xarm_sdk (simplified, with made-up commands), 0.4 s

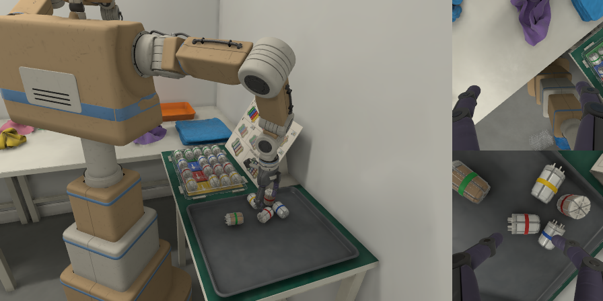R 103 -573 87, 16 -6 -99, 93 -32 17, 66, tips 0 -42 146, 0 41 147. L 413 229 373, 0 0 -100, 0 -100 0, 126, tips 0 75 146, 0 -74 147. Base. Camera -631 -662 634, 85 28 -45, 34 -94 5
right.set_servo_cartesian([102.7, -573.0, 86.9, 170.3, 0.1, 70.7])
right.set_gripper_position(444)
right.move_thumb(0.0, -41.5, 146.0)
right.move_index(0.0, 40.9, 146.9)
left.set_servo_cartesian([412.8, 228.6, 373.3, -180.0, 0.1, 0.0])
left.set_gripper_position(850)
left.move_thumb(0.0, 74.6, 146.0)
left.move_index(0.0, -74.0, 146.6)
base.move(0.0, 0.0, 0.0)

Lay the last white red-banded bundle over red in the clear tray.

right.set_servo_cartesian([103.9, -571.0, 86.7, 170.3, 0.1, 70.8])
right.set_gripper_position(447)
right.move_thumb(0.0, -42.3, 145.9)
right.move_index(0.0, 41.7, 146.8)
left.set_servo_cartesian([412.7, 228.5, 373.3, -180.0, 0.1, 0.0])
base.move(0.1, 0.0, 0.0)
